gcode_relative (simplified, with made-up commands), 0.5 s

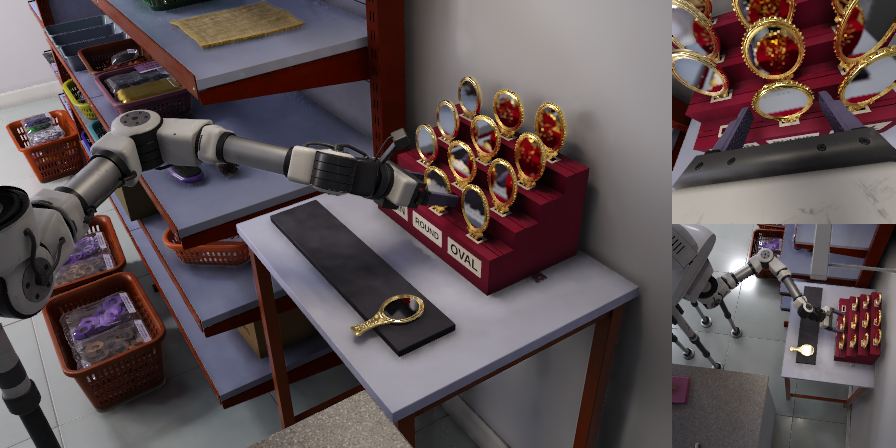R 922 172 125, 85 25 -46, 28 -96 1, 92. Base. Camera 561 -805 738, 15 82 -55, 97 -23 -8

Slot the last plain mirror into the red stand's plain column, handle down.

G91 G1 X-13.5 Y-4.7 Z9.0
